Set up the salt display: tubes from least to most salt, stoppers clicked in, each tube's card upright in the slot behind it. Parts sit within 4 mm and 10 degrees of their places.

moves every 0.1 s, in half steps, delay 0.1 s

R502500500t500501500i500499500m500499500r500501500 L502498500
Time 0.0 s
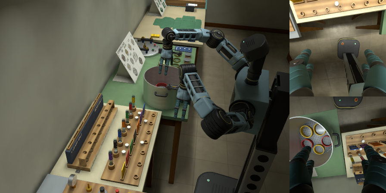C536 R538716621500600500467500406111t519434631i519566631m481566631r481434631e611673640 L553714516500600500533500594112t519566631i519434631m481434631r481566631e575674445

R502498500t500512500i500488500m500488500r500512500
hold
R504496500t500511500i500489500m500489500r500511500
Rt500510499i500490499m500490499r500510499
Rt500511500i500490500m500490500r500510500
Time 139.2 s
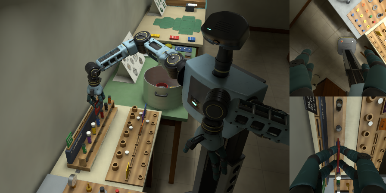C536 R436737555501600499598498483000t519495630i519508631m481506631r481494630e503656583 L553666394500600500440500580112t519566631i519434631m481434631r481566631e626626373

R434520576
R455548551
R477556527
R493540509
R502522502
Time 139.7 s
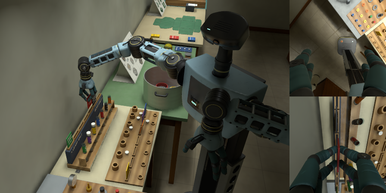C536 R423741569502600499598498483000t519495630i519508631m481506631r481494630e495661577 L553666394500600500440500580112t519566631i519434631m481434631r481566631e626626372

hold
hold
hold
R502498500
hold
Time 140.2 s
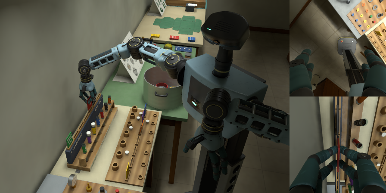C536 R423744570501600500598499483000t519495630i519508631m481506631r481494630e495662576 L554666394500600500440500580112t519566631i519434631m481434631r481566631e626626372

hold
R504496498
hold
hold
R504498500
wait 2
R504506502500496500500t499533475i500454452
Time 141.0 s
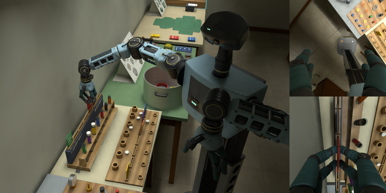C536 R423744569501600500598499482000t519495630i519508631m481506631r481494630e495662576 L553666394500600500440500580112t519566631i519434631m481434631r481566631e626626372

R504514504500494500500
R504516502498494500500
R504514502
R502510500
R502508500
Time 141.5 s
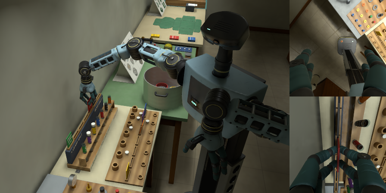C536 R424747570501600499599499486000t518495630i519508631m481506631r481494630e494662576 L553666394500600500440500580112t519566631i519434631m481434631r481566631e626626372

R502512500
R504514500
R504512500
hold
hold
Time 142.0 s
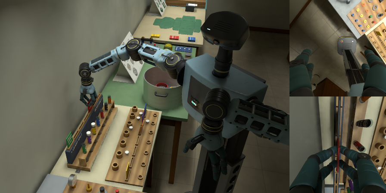C536 R424749570501600499599499486000t518495630i519508631m481506631r481494630e493663575 L553666394500600500440500580112t519566631i519434631m481434631r481566631e626626372

hold
hold
R502506500t500529480i500457461m500458463r500540464
R502512500t500524485i500462470m500463472r500535473
R502512500t500519490i500468478m500470480r500528481
Rt500512494i500478487m500479489r500519489
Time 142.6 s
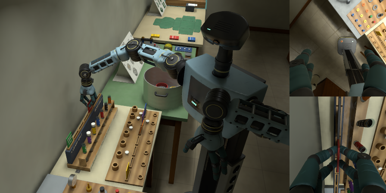C536 R424751570501600499599499486000t519495631i519508631m481507631r481493630e493664575 L553666394500600500440500580112t519566631i519434631m481434631r481566631e626626372

Rt500505498i500492497m500492497r500507497
Rt500499500i500501500m500501500r500499500
Rt500498500i500503500m500503500r500497500
Rt500496499i500504499m500504499r500496499
hold
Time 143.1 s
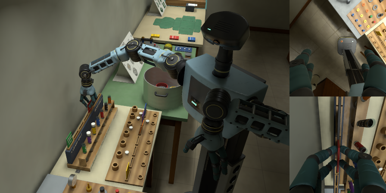C536 R424751570501600499599499486003t519492631i519512631m481510631r481490631e493664574 L553667394500600500440500580112t519566631i519434631m481434631r481566631e626626372

Ri500502500r500499500
Rt500498500i500499500m500501500
Rt500498501r500500501
Ri500499500
Rr500499500
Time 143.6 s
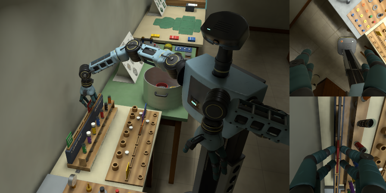C536 R424751570501600499599499486007t519489631i519512631m481512631r481488631e493664574 L553666394500600500440500580112t519566631i519434631m481434631r481566631e626626372

hold
Rt500494500i500506500m500506500r500494500
R504496500
hold
hold
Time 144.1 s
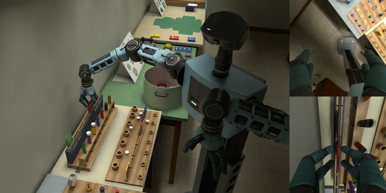C536 R424751570501600499599499486018t519483631i519517631m481517631r481483631e493664574 L553666394500600500440500580112t519566631i519434631m481434631r481566631e626626372

R502492500t500495500i500506500m500506500r500494500
R502476500t500495500
R504454498
R517430488
R533422472502502500500
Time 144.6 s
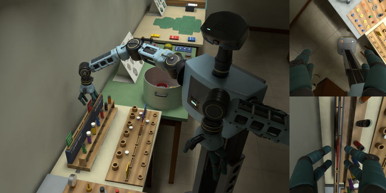C536 R424747570501600499599499485028t519478631i519522631m481522631r481478631e494663575 L553666394500600500440500580112t519566631i519434631m481434631r481566631e626626372

R552448456506512497500
R566488443510524495500
R581524431511532493500
R590542422511534493500
R596548417511532493500
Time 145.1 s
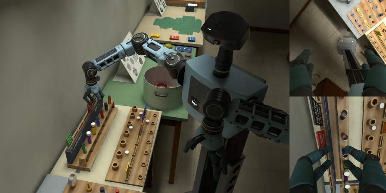C536 R435741559503600505596498473029t519477631i519523631m481523631r481477631e500657581 L554666394500600500440500580112t519566631i519434631m481434631r481566631e626626373

R599552415511532493500
R599552413511532493500
R599552413511532493500
R599552415509530491500
R599552415509530493500
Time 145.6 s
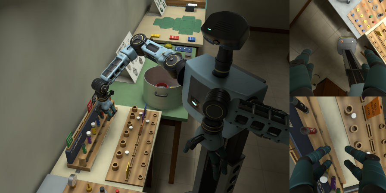C536 R457753540510599513586498449029t519477631i519523631m481523631r481477631e498660579 L554666394500600500440500580112t519566631i519434631m481434631r481566631e626626373

R597550415511530493500
R598550417511532493500
R596550417511532493500e461546454
R594552419511532493500e458542446
R581560431510528495500e462546442
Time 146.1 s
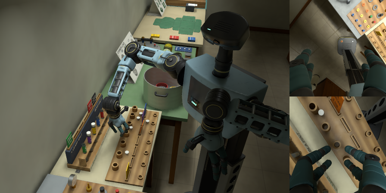C536 R477765522519597518572499431029t519477631i519523631m481523631r481477631e490668571 L553666394500600500440500580112t519566631i519434631m481434631r481566631e626626373

R564568445508522495500
R543572465
R522564482
R510544495
hold
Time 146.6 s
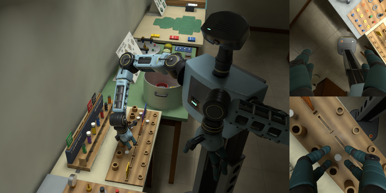C536 R486777514523595520565500424029t519477631i519523631m481523631r481477631e486676563 L553667393500600500440500580112t519566631i519434631m481434631r481566631e626626372

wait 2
R502498500
hold
R502506500
R500522502
R500534502
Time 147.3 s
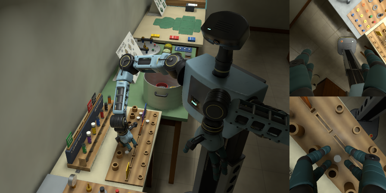C536 R486780514523595519565500424029t519477631i519523631m481523631r481477631e486678561 L554667393500600500440500580112t519566631i519434631m481434631r481566631e626626372

R500542502500500502500
R502538502
R502528500
R502516500t500505500i500496500m500495500r500505500
hold
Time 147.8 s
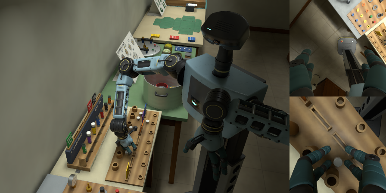C536 R486787514522596519565500424029t519477631i519523631m481523631r481477631e485682558 L553667393500600500440500580112t519566631i519434631m481434631r481566631e626626372

R502504502i500496500
Rt500503499i500495499m500496499r500505499
R502488500t500501500i500498500m500499500r500501500
R500466500r500501500
R485438496t500499500
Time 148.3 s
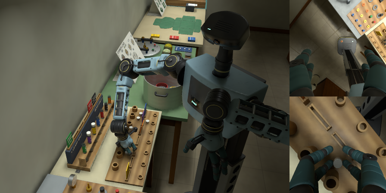C536 R486787514522596519565500424018t519483631i519517631m481519631r481482631e485681559 L554667393500600500440500580112t519566631i519434631m481434631r481566631e626626372

R463414490m500498500
R436404483
R413408475
R400414471r500502499
R392418467
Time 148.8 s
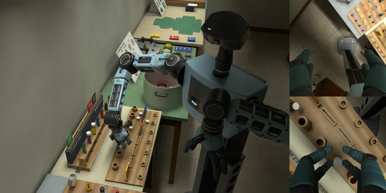C536 R477772512522596519565500424019t519482631i519518631m481518631r481481631e485676561 L554666394500600500440500580112t519566631i519434631m481434631r481566631e626626372

R390418466
R390418466
R392420467m500497499e470484445
R392420467r500502500e471486439
R392428467r500503500e470488427
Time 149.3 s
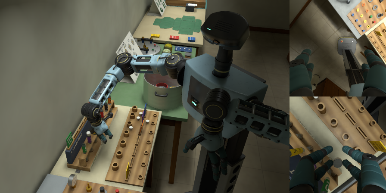C536 R453755505523595519565500424019t519482631i519518631m481519631r481482631e480673554 L553667394500600500440500580112t519566631i519434631m481434631r481566631e626626372

R392446467
R411478473
R444516482
R475534493r500503499
R494530499
